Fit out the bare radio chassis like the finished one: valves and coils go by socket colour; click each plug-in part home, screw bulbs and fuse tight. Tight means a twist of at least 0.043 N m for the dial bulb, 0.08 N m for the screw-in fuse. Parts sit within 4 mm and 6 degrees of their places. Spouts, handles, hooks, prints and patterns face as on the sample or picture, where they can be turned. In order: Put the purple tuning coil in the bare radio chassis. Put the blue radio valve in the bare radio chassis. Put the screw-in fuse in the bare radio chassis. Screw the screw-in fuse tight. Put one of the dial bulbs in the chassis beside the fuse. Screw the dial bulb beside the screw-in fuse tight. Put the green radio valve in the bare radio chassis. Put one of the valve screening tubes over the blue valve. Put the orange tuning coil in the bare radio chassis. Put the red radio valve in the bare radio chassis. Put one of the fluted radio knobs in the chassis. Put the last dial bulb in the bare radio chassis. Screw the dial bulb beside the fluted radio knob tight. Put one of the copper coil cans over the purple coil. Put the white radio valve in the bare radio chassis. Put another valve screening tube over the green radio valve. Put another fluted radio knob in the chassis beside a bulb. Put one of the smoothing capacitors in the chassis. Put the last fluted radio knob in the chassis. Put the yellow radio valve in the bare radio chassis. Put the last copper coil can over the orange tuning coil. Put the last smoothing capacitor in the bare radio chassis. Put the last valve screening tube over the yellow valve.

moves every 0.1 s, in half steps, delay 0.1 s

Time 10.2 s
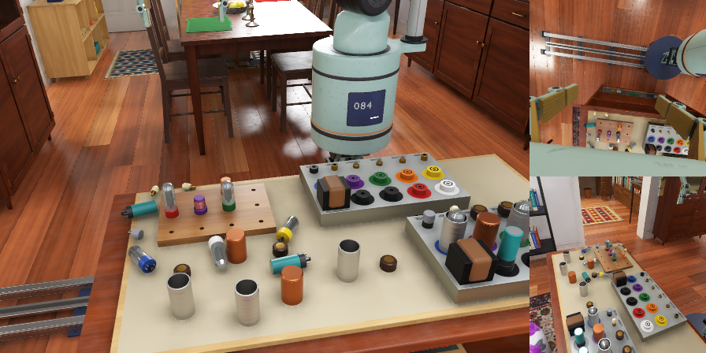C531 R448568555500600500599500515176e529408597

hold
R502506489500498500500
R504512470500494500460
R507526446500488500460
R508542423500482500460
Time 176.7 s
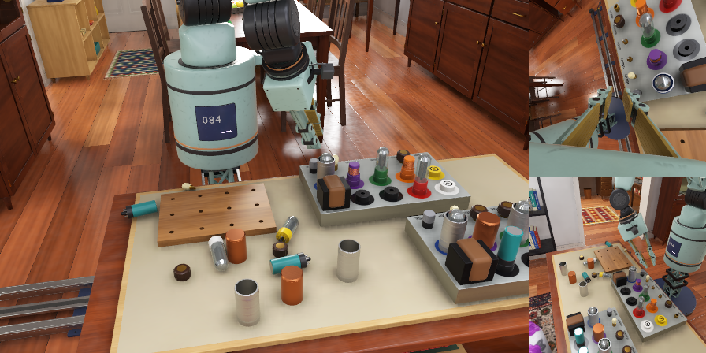C531 R525622495529585543479550416028e487440500

R420512497497506477500
R423512496494506478500
R424512494492506479500
R423512496492508479500
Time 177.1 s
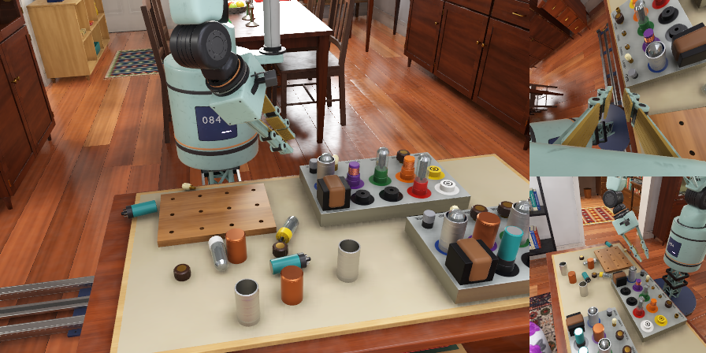C531 R508625494548578540485552416028e465444491

R423512496489508479500
R424512494486510480500
R425510497482510483500
R425512497481510484500
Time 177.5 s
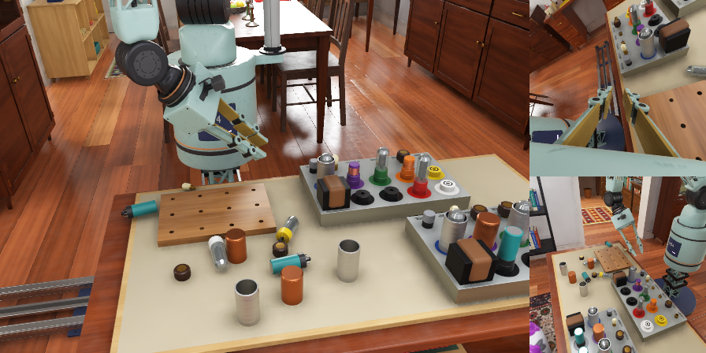C531 R491627493564571529488546412028e439450486

R426510495480512486500
R424510494478514487500
R423510496477514488500
R423512496475514492500
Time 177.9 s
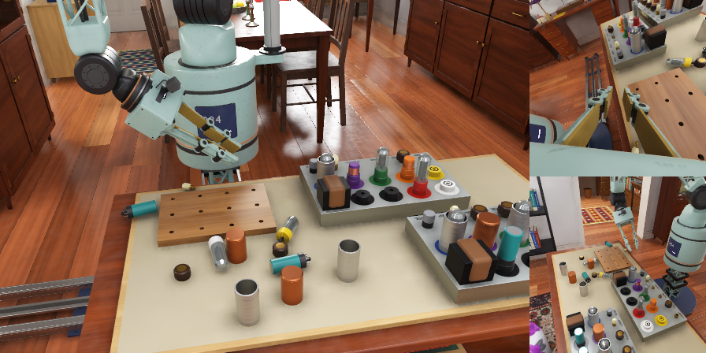C531 R474629492575566511484534407028e412456488

R420514494474516494500
R419512496472518497500
R424516494472518500500
R442526496476516502500
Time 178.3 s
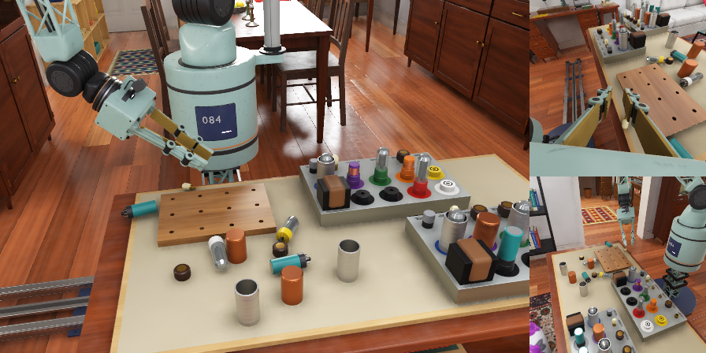C531 R456632491579560488474515405028e385463495

R463534496482512503500
R482532499488506504500
R496524500
R500512500501502503500
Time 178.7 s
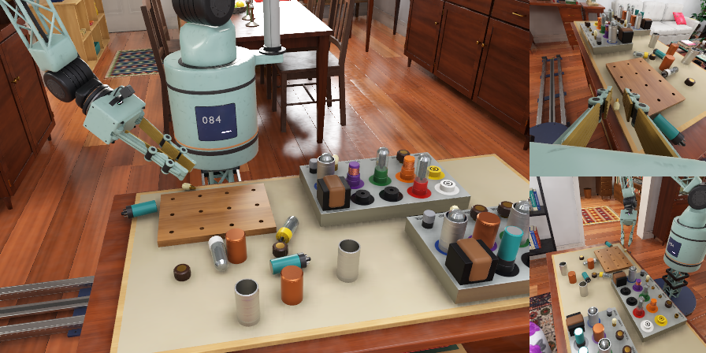C531 R447638490577558472465500406028e369473498

hold
hold
hold
hold
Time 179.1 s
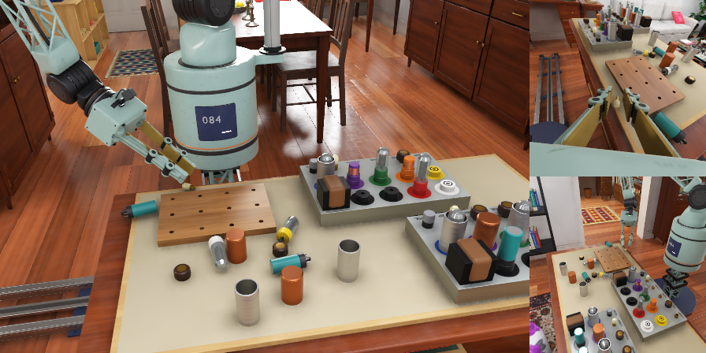C531 R447640490576558471464500407028e368474497

R501510498
R502522497500502500500
R502526497
R500522500
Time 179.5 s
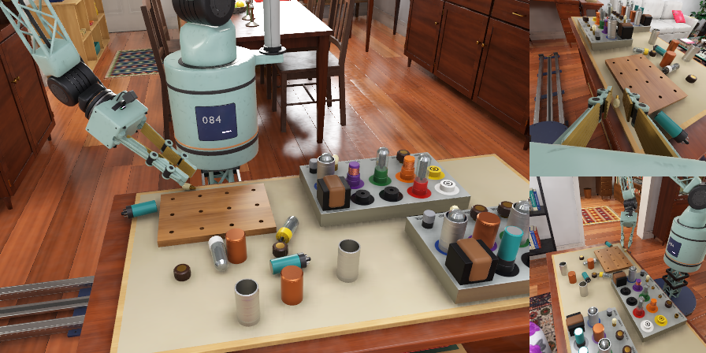C531 R447642490576559471464500407028e368477496

R500520500
R500516500
R500510500
hold
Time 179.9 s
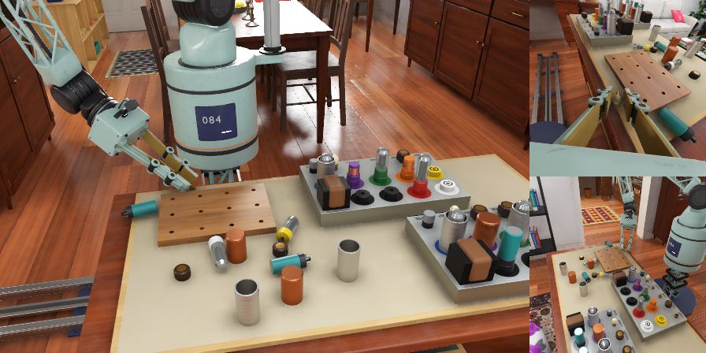C531 R447647490576558471464500407028e366482493

hold
R500500500500500500480
hold
hold
hold
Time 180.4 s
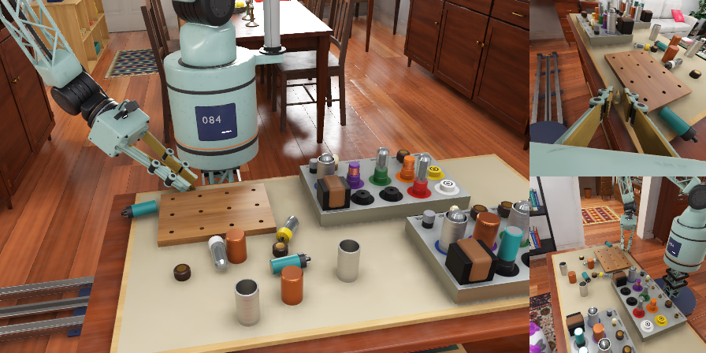C531 R447647490576558471464500407018e365483493

hold
hold
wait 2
R504482500497498501500
R509464501495494501500
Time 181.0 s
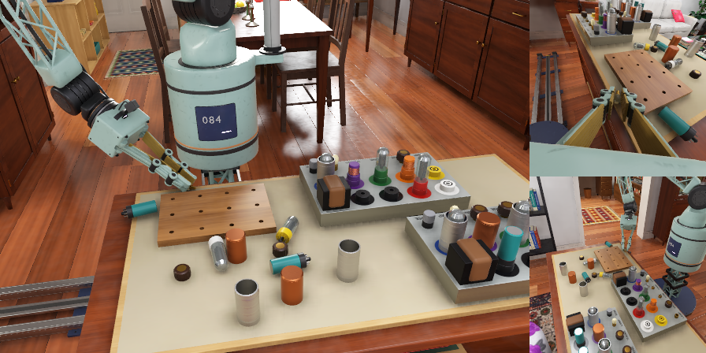C531 R447647490576558471464500407015e366483493

R520464502488486504500
R528474500483476506500
R537482501479472504500
R541486501477470503500
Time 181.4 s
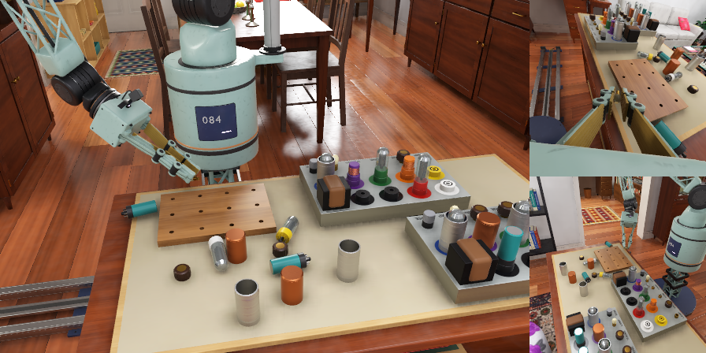C531 R451640490576559473474491404015e372475494

R541492501477470503500
R541492501477470503500
R541492501478472501500
R543492502478472501500
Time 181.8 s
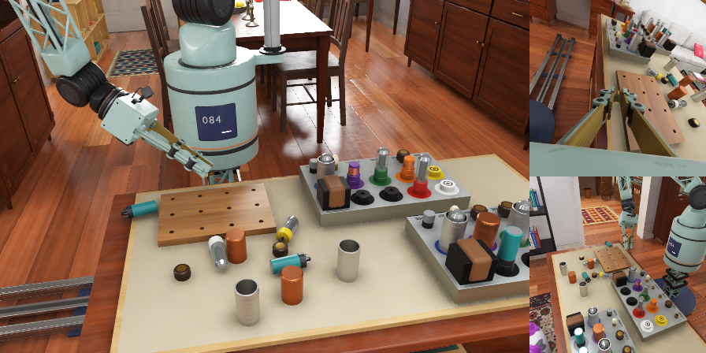C531 R460638490580557482497474404015e382473489

R543492502476472502500
R543492502476470502500
R541492501477470500500
R542492500478472501500
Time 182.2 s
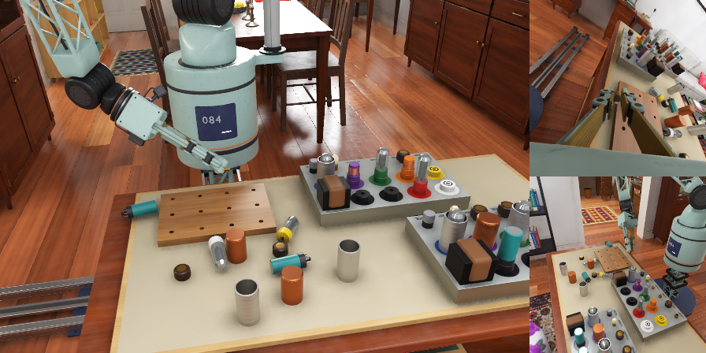C531 R470636491582556490518457412015e392472484

R542490500477472500500
R543490502477472500500
R541492501478472498500
R541492501478470498500
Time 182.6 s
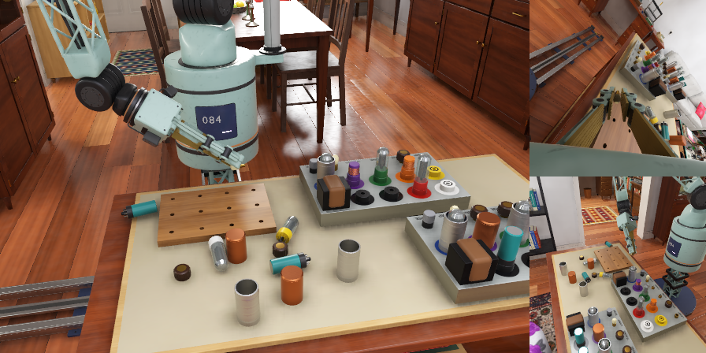C531 R479634491583556499537443427015e404469480

R541492501478470498500
R541492501479472497500
R541492501479472497500
R541492501479470497500
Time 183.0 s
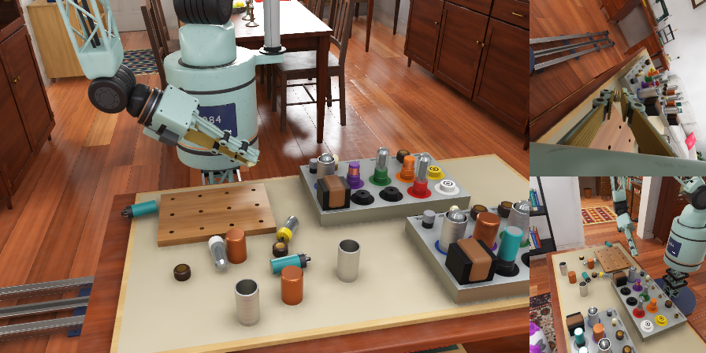C531 R488632491583556508551432448015e416467477

R543492502477470496500
R541492501477472496500
R541490501477472496500
R541490501480472495500
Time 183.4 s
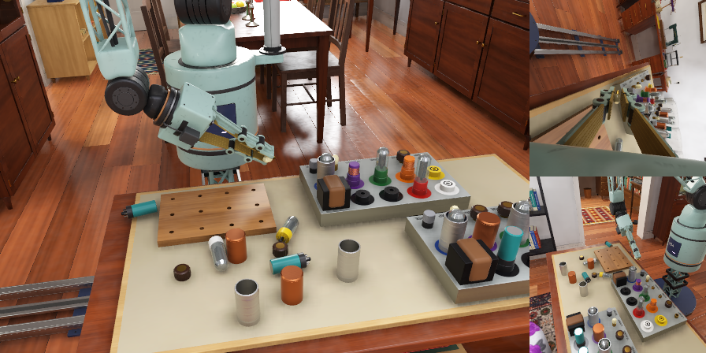C531 R498631492581556518559424473015e429465475

R543492502480472495500
R543492502479472492500
R543492502479470492500
R539492500479470492500
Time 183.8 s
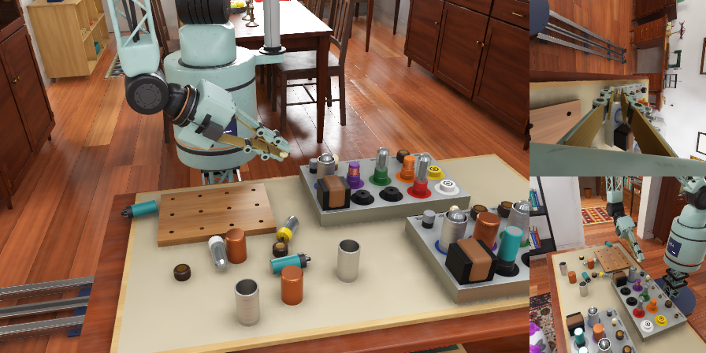C531 R507629492578557527559419500015e442463475

R541492501479470492500
R542492500479472492500
R543492502481472493500
R541492501481472493500
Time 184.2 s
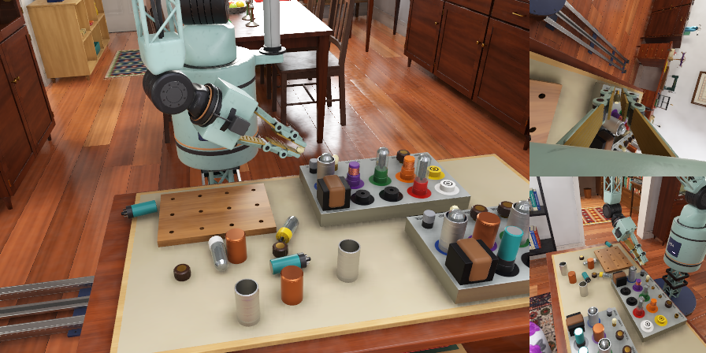C531 R516627493573558536552418526015e454461476

R541492501480470490500
R541492501480470490500
R543492502480470490500
R538492502483474490500
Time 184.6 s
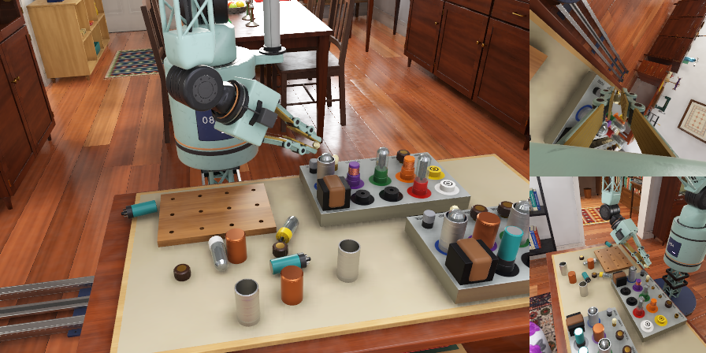C531 R525625493567560544538421549015e466459478

R523496500490484494500
R507498500
hold
hold
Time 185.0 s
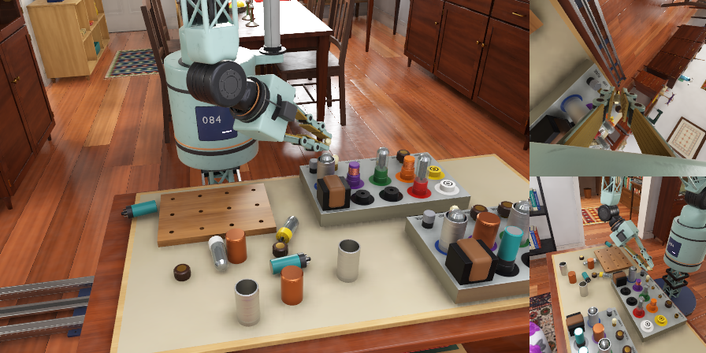C531 R531624493563561548527425560015e473458480

R518496501493488496500
R537494501486472492500
R546492502482466491500
R543492502483468490500
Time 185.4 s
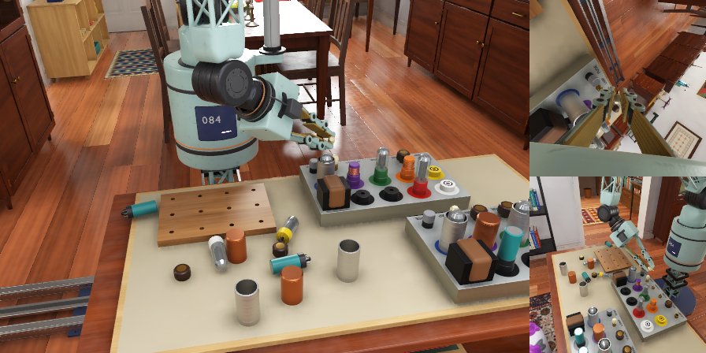C531 R535623493561561550519427566015e478457481

R543492502484470488500
R544492501484472488500
R541492501484470488500
R541492501484470488500
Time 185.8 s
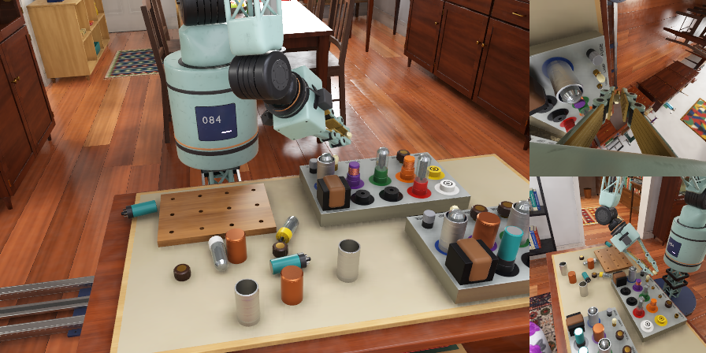C531 R544622494552564557496436576015e489456484

R541492501484470488500
R543490502485470486500
R543492502487470487500
R542494500487468487500
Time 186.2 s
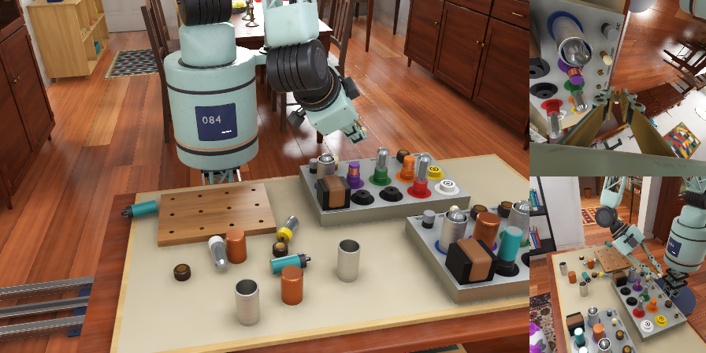C531 R553620494544567560471447580015e499455488

R542492500487468487500
R543492502487470487500
R543492502487470487500
R543492502488468486500
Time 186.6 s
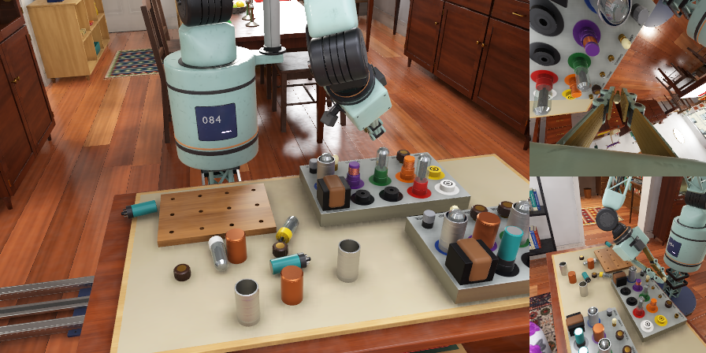C531 R563618494534570563447458574015e509456492

R541492501489468487500
R542492500489468487500
R544492501489468487500
R543494502489468487500
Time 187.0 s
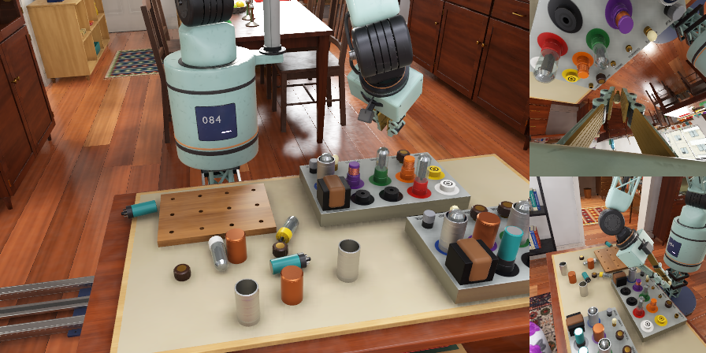C531 R572616494525572565426471561015e518456496

R543494502489468487500
R543496502489468487500
R543498502489468487500
R544502501489468487500
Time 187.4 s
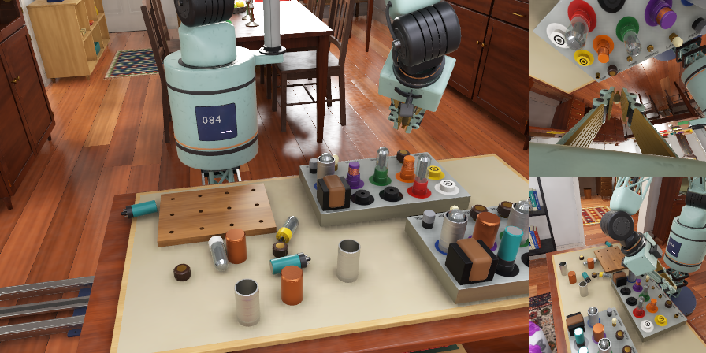C531 R582615495515576564411483541015e527458501

R542506500489468487500
R541512501491468488500
R538520502491468488500
R532530501493470489500
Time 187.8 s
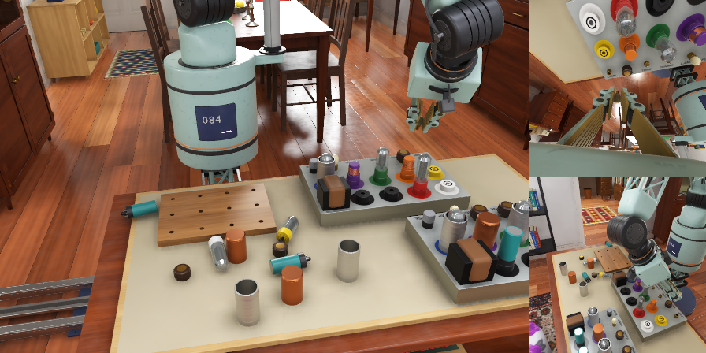C531 R591616495506579561402494518015e536461505

R528546500496480491500
R521558501
R512550500
R503534499497502498500
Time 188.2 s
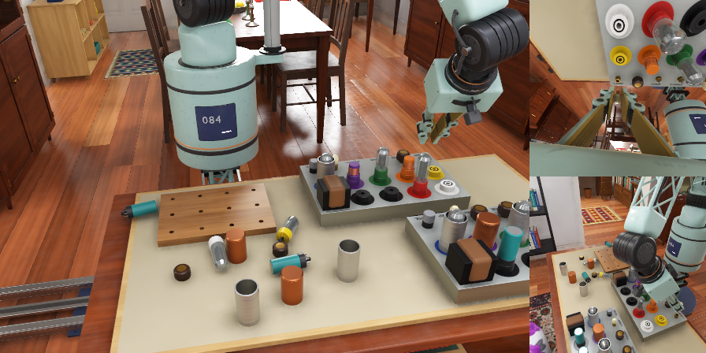C531 R597625495500580560400499501015e544469504

R498516499
hold
hold
hold
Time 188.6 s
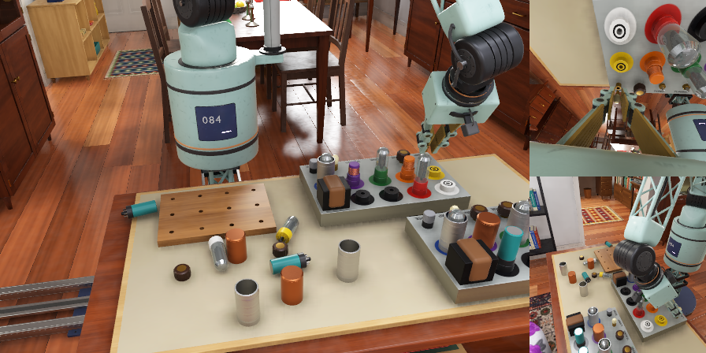C531 R598630495502581558400501502015e545471503

hold
R500508500
R499516502
R499518502
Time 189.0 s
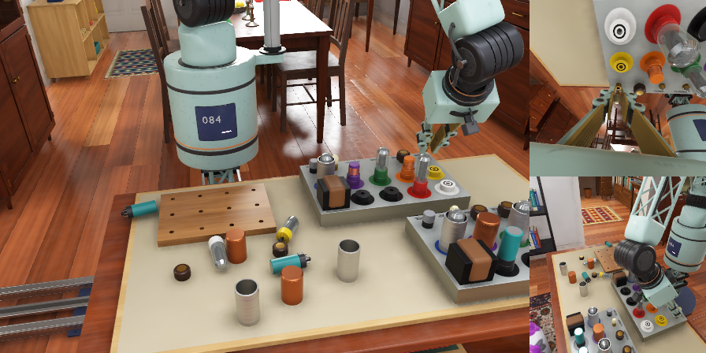C531 R598631495502581558400500502015e545471503

R500516500
R500510500499500502500
hold
hold
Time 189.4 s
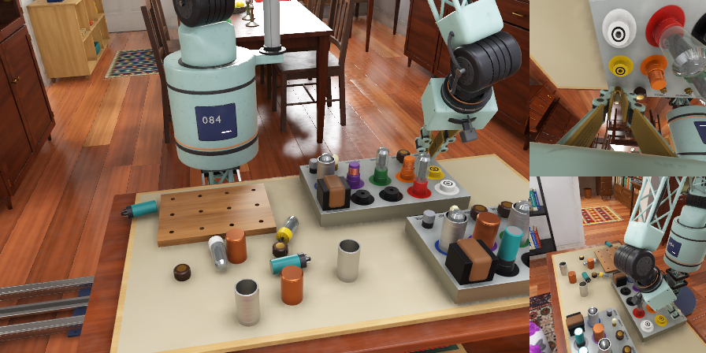C531 R597634496501581558400500502015e546474502

hold
R500502500
R500502500500500500512
R500502500
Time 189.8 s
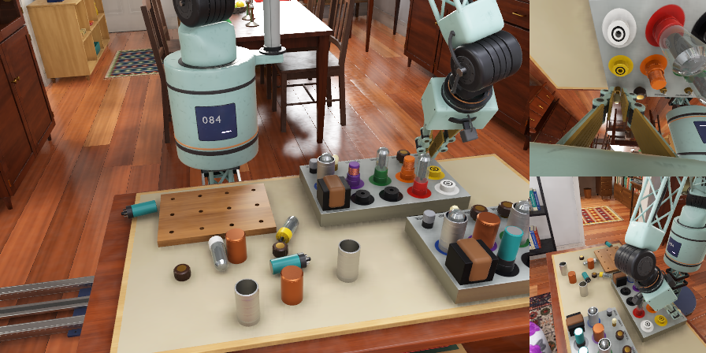C531 R597634496501581558400500502015e547473502

hold
hold
R500500500498500499497
R500498500493500500500
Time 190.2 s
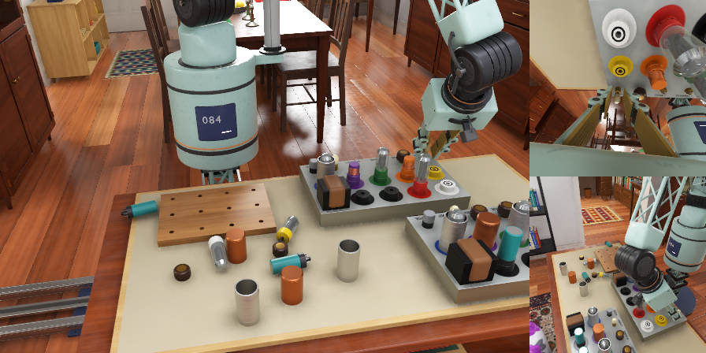C531 R597634496501581558400500502028e547474502

R501494503484500500500
R500490507474500501500
R500488507467500501500
R502488508462498501500
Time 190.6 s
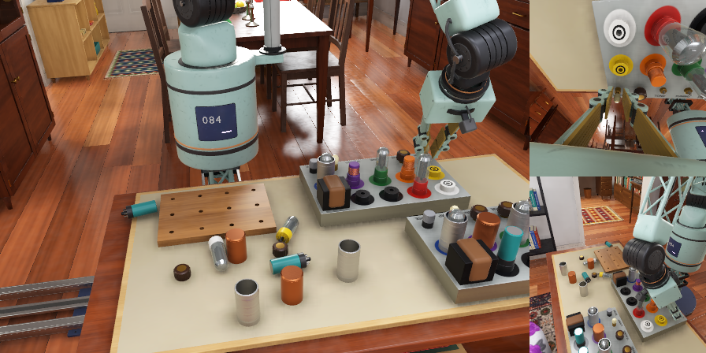C531 R597633496501587549400500502025e546467508

R499490509461498503500
R500492512461500503500
R500496512461500503500
R501498510466500503500
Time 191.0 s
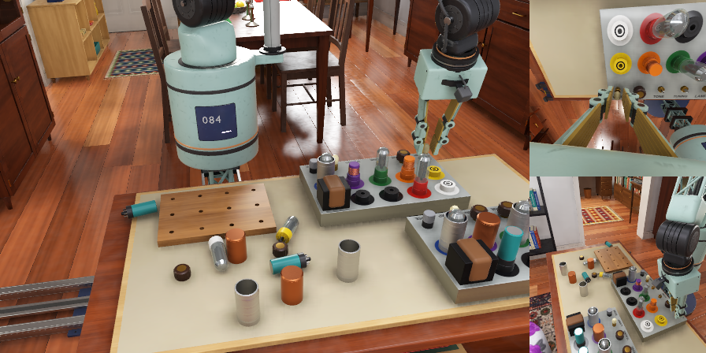C531 R597632498501597524400501502025e546453523

R503500511471500501500
R502504508480500502500
R501504505487500502500
hold
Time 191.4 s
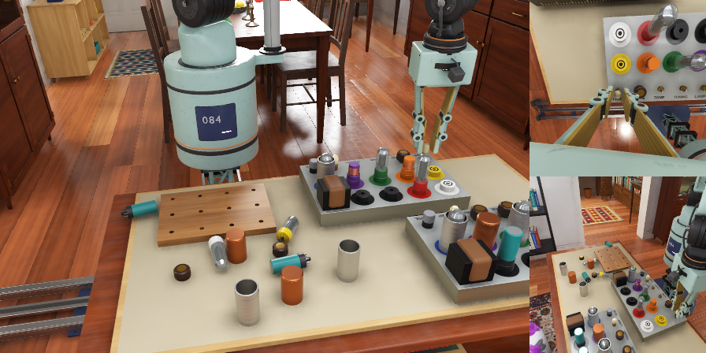C531 R598632500501600503400501502025e547447534

R500500500497500501500
hold
hold
hold
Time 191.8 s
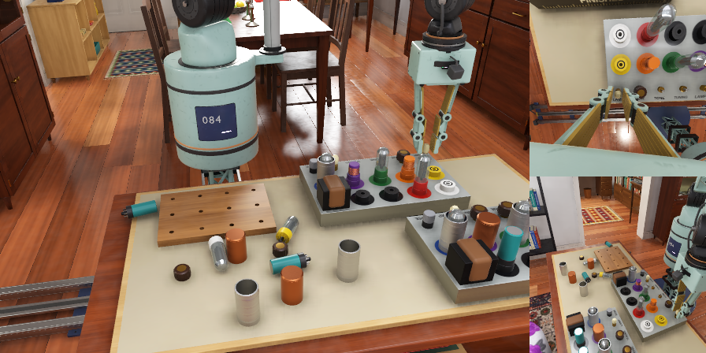C531 R598632500500600500400500502025e548446536

R499500502500498500485
R497500501500504500500
R498500499500534500500
R500502500502564501500
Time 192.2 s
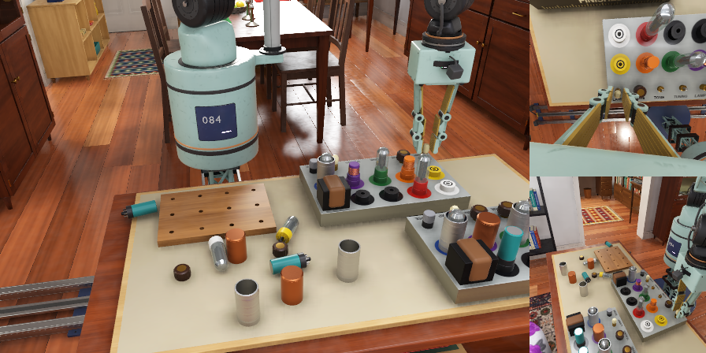C531 R597632500500600500400500507022e548446536

R500502500502576501500
R500502500499578502500
R500502500499578502500
R500502500500580500500
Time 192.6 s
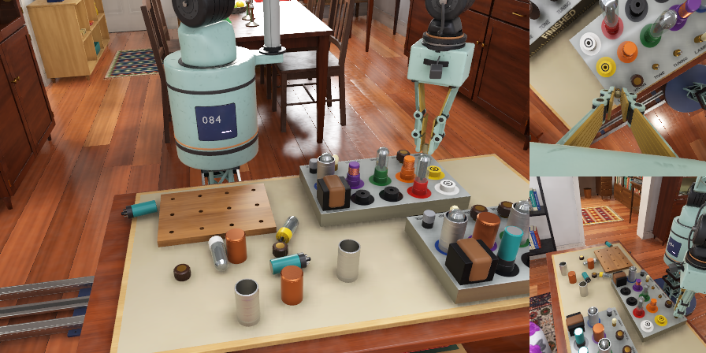C531 R598632500500600499420500561016e548446536

R500502500501580498500
R500502500500578500500
R500502500502578501500
R500502500501578498500
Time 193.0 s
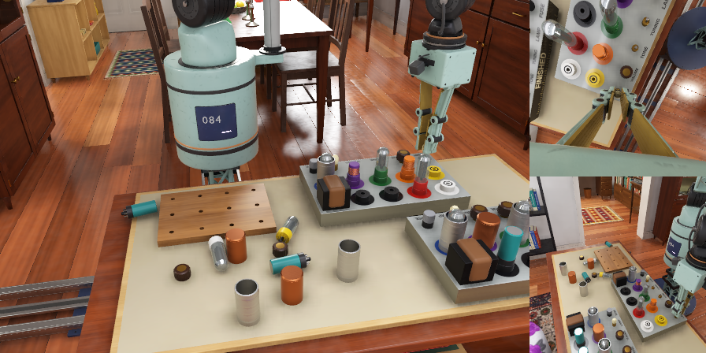C531 R598632500499600500470500595015e548446536

R500502500500578500500
R500502500499580502500
R500502500500580500500
R500502500501578498500
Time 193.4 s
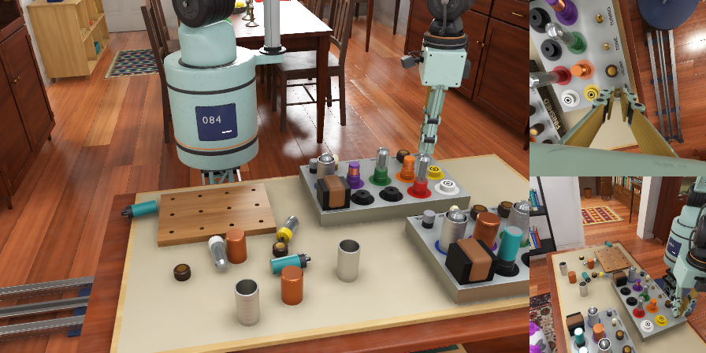C531 R598632500499600500530501595016e548446536

R500502500500578500500
R500502500499578502500
R500502500500578500500
R501502498503578499500
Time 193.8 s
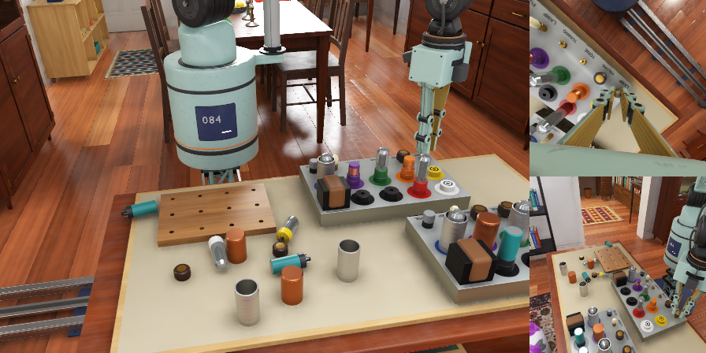C531 R598632501500600499579501562016e548446537

R500502500500578500500
R500502500497580501500
R500502500500580500500
R500502500503578499500
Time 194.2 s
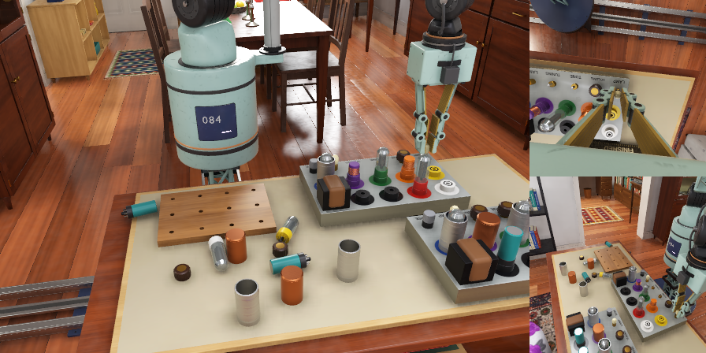C531 R598632501500600499600500505016e548446537

R498502499501578498500
R498502499499580502500
R500502500499578502500
R500502500500578500500
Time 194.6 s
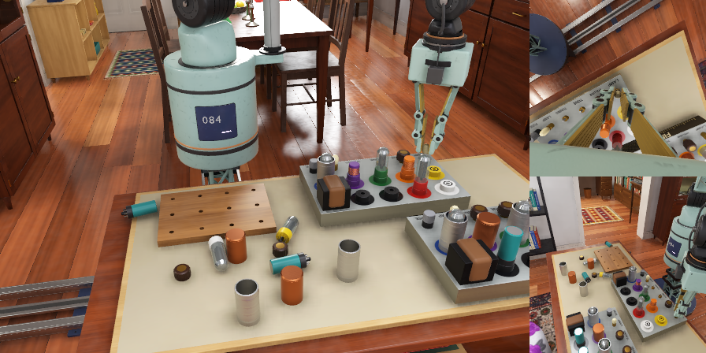C531 R598632501499600500585501447016e548446536

R498502499501580498500
R498502499500578500500
R498502499499578502500
R500502500500578500500
